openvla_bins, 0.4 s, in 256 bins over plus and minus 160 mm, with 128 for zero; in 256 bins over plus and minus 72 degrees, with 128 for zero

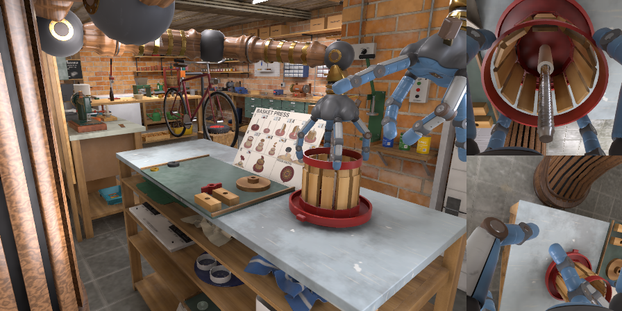R 299 -41 548, -43 88 17, -14 -26 96, 27, tips 0 -24 179, 146 0 158, 0 23 179, -146 0 157. L 298 -3 932, 2 96 27, 99 2 -15, 167, tips 0 94 179, 93 -1 179, 0 -93 180, -94 -1 180. Base. Camera 439, -2 -96 -27

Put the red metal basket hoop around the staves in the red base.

128 128 128 128 128 128 35 128 128 128 128 128 128 128 128 128 128 128 128 128 141 132 128 128 128 199 128 128 128 128 128 128 128 128 128 128 128 128 128 128 128
